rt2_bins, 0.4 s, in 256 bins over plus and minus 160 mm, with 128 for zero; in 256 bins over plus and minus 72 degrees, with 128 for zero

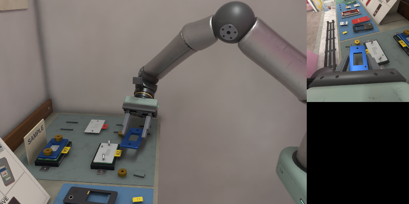R 598 -69 936, 15 76 -63, 98 -20 -1, 55. Base. Camera 523 627 1337, 2 -92 -38, -100 -4 4

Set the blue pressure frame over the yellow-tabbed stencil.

0 131 135 129 134 126 145 150 128 128 128
